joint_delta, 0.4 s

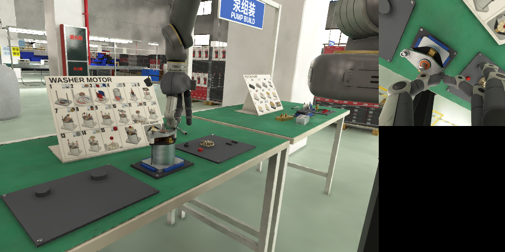R joints -24 46 -35 115 35 40 25, 542 -48 123, 0 0 -100, 21 -98 0, 3, tips 0 -15 159, 30 95 176, 0 12 161, -30 95 176. Torso joints 880. Base. Camera 184 688 328, 37 -90 -24, -92 -39 5

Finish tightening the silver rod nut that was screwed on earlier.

R499501499499500500502501t500498500i500500500m500501500r500500500 B500500500
